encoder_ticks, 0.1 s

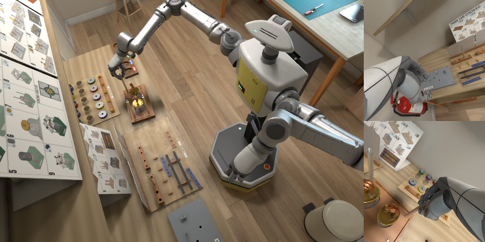R joints 81 90 -92 101 83 -39 30, 671 -508 1031, -2 0 -100, 100 8 -2, 2, tips 17 39 134, 27 59 136, 6 56 134, -11 45 63. L joints 46 115 -7 144 100 -82 75, 426 360 1255, 0 0 -100, -96 -26 0, 35, tips 14 -25 134, 26 -77 136, 7 -77 135, -11 -43 71. Torso joints 725. Base. Camera 659 554 2061, -15 -50 -85, -90 42 -8
2969,3073,1002,3192,2996,1601,2391,2,17,39,134,27,59,136,6,56,134,-11,45,63,2567,3354,1968,3686,3182,1118,2900,35,14,-25,134,26,-77,136,7,-77,135,-11,-43,71,725,0,0,2048

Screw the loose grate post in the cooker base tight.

2963,3058,993,3250,2758,1470,2830,0,17,52,130,24,49,132,6,52,132,-11,45,61,2569,3360,1960,3687,3181,1127,2899,35,14,-25,134,26,-76,136,7,-77,135,-11,-43,71,726,0,0,2048
